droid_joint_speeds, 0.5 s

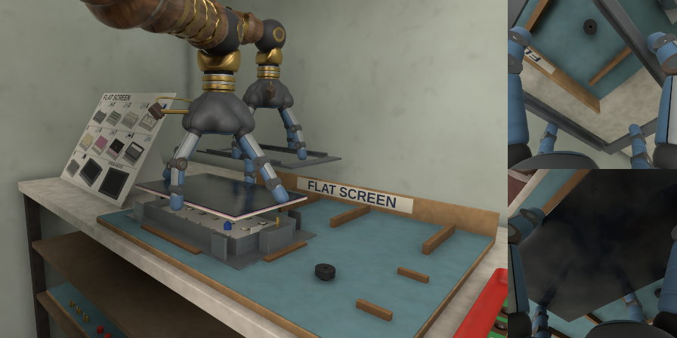R joints -12 9 -23 83 3 -92 23, 529 26 864, -1 -1 -100, 98 20 -1, 173, tips 0 -98 180, 140 0 162, 0 95 180, -140 1 163. L joints -2 38 -9 45 5 -82 13, 791 171 907, 0 0 -100, -100 -8 0, 195, tips 0 107 179, 116 0 177, 0 -107 179, -116 0 177. Torso joints 638. Camera 145 -500 1026, 66 73 -18, 75 -67 2

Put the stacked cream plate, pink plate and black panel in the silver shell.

[-0.03, 0.08, 0.00, -0.17, 0.10, 0.02, 0.01, 0.19, 0.000, 0.000, 0.000, 0.000, 0.000, 0.000, 0.000, 0.000, 0.000, 0.000, 0.000, 0.000, 0.00, 0.00, 0.00, 0.01, 0.00, 0.00, 0.00, 0.07, 0.000, 0.000, 0.000, 0.000, 0.000, 0.000, 0.000, 0.000, 0.000, 0.000, 0.000, 0.000, 0.000]
